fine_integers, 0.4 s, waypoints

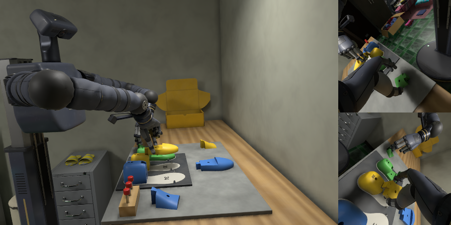R 459 -88 102, 26 2 -96, -10 99 -1, 48, tips 16 14 124, 23 76 125, 7 78 125, -10 42 56, -22 41 51. L 374 140 71, 0 0 -100, 25 97 0, 57, tips 15 -11 125, 24 -83 126, 6 -83 126, -10 -40 66, -22 -39 59. Camera 608 -1006 402, -8 98 -17, 100 7 -6
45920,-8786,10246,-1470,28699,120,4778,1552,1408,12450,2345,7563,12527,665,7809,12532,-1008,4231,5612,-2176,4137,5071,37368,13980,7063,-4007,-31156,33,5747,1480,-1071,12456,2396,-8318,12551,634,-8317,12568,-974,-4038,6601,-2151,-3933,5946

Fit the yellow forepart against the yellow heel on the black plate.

46003,-8770,9334,-1329,28789,169,3326,1802,4986,11495,2173,5688,12111,621,5956,11975,-1019,4252,5588,-2137,4138,5067,37353,14050,7069,-3965,-31165,104,5752,1487,-1057,12457,2393,-8303,12551,631,-8336,12571,-975,-4038,6610,-2131,-3943,5947
